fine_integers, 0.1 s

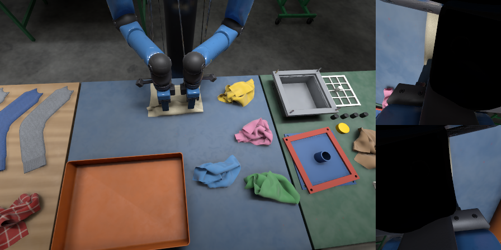R 361 -55 33, 13 2 -99, 98 14 13, 31. L 346 58 33, 12 2 -99, -98 -14 -12, 32. Base. Camera 738 10 704, -39 5 -92, 0 100 6
36135,-5536,3347,20032,23038,1517,3118,34600,5797,3329,-22992,20009,-1247,3190,0,0,0

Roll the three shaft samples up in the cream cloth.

36283,-5558,3206,20002,23009,1535,2961,34783,5830,3196,-22961,19988,-1221,2982,-3,-2,0
